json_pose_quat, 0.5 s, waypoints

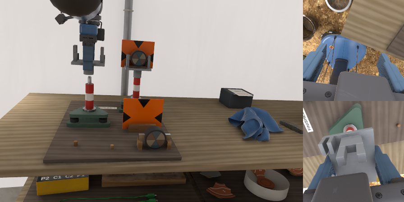R 656 -348 215, -1 1 -100, -98 22 1, 68. L 530 -46 225, 0 0 -100, 0 -100 0, 94. Base. Camera -124 -232 348, 87 -39 -30, -38 -92 8
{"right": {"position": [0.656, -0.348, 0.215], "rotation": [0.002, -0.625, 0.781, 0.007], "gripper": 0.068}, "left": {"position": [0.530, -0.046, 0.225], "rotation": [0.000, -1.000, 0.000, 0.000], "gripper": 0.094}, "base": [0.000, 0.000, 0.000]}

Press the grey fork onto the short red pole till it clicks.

{"right": {"position": [0.667, -0.353, 0.211], "rotation": [0.002, -0.622, 0.783, 0.004], "gripper": 0.057}, "left": {"rotation": [0.000, -1.000, 0.000, -0.002]}}
